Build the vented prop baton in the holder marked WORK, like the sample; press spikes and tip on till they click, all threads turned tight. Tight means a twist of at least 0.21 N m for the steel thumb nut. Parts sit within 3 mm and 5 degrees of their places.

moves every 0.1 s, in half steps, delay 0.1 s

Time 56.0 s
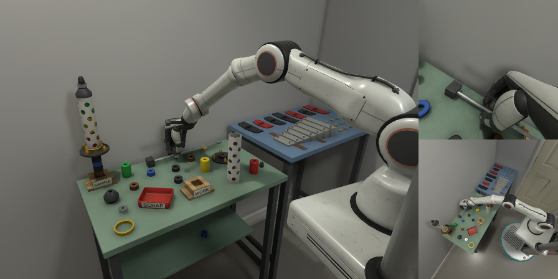C525 R460650521491600498446496584016t521546676i530587678m506580677r483588673l460591655e546535429

Rt500504500i500495500r500495500l501495500
Rt500499500i500495500r500495500l500495500
Ri500494500r500495500l500495500
Ri500494500r500495500l500495500
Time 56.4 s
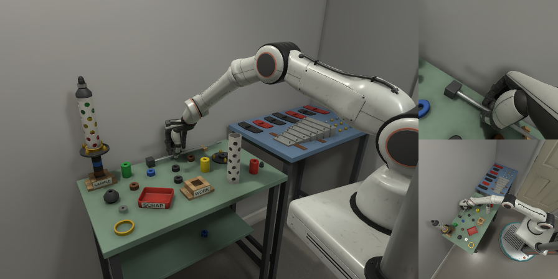C525 R460651521491600498446496584010t521549677i530581678m506580676r483581673l461584655e546535429

Rt500501500i500498500m500503502r500495500l500495500
Rt501510498i500496498m500501501
Rt502519495i499493497m500499500r500498499
R501500502t502525492i499490496m500498499r500497498
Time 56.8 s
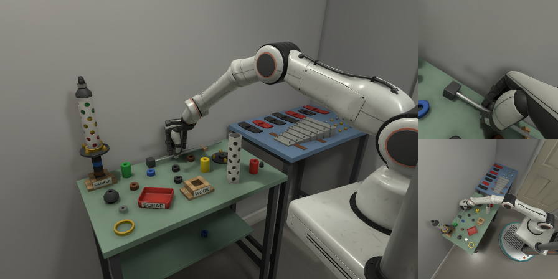C525 R460651521491600498446497584010t521547677i530577678m506579677r482577673l461578655e546536429

Rt502523492i499490496m500499499r500496498
Rt502524492i499487495m500497498l500498500
R501496502
R501480502
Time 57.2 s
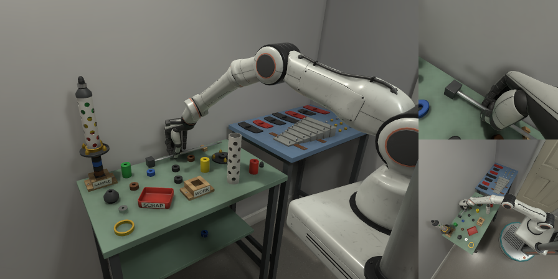C525 R460651521491600498446497584006t521550676i530577678m506578677r482577673l460577655e546536430

R503460500
R503436500500500497500
R505424493502500493500
R511422477505500485500
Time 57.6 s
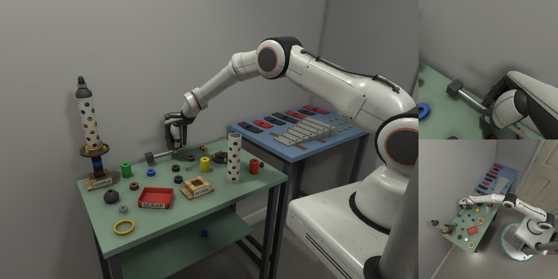C525 R460643521493600498446498584006t522550676i530578678m506578676r482575672l461576655e546532428

R521428460507500475500
R528434447512500468500
R534436438514502464500t500522493i499485495m500496499
R536442431517500461500
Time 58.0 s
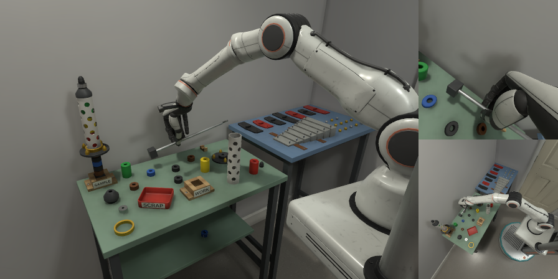C525 R465630512511599505446502584006t522550676i530578679m506578676r482575672l461576655e546518421

R538454425518500460500
R538468419520500459500
R538476416523500459500
R534480417525500462500
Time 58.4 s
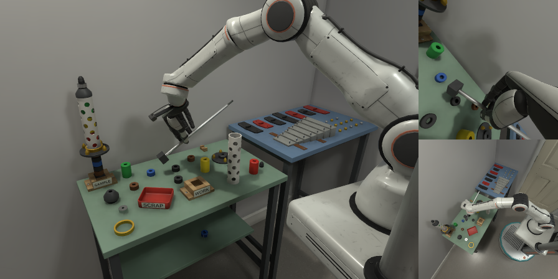C525 R475621497538591519447504585006t522551677i530579679m506578677r482575672l461576655e544507408

R531480417527500463500
R529478418529500464500
R526478421531500465500
R526480421532500467500
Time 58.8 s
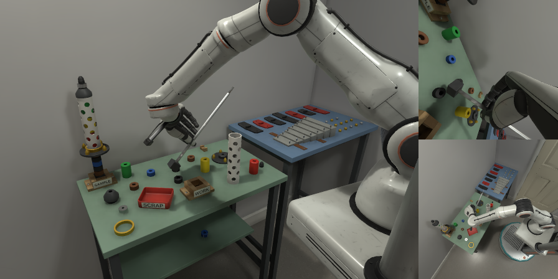C525 R483616481558572537448499585006t522551677i530579679m506578677r482575672l461576655e540503396

R525480425532502467500
R525482425532502467500
R523486426532502467500t499521492m501495497r501498500
R524494434530502471500
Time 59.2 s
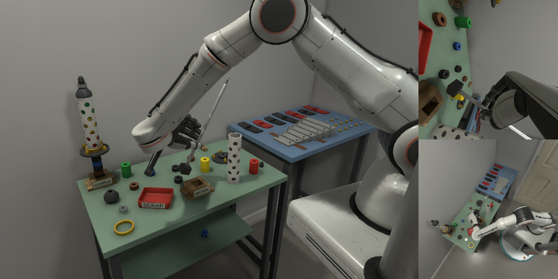C525 R488611466572547551447490584006t522551677i530579679m506578677r482576672l461576655e534506386

R522504446526502475500
R517512464520502480500
R510520478514502485500
R505518490506502492500
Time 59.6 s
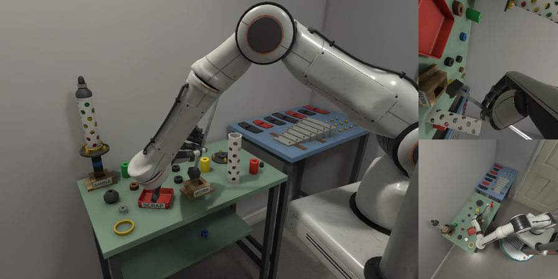C525 R492612456578526557445484582006t522550676i530578679m506578676r483576673l461576655e526514380

R505508496
hold
R503496500500500500500
hold
R502498499
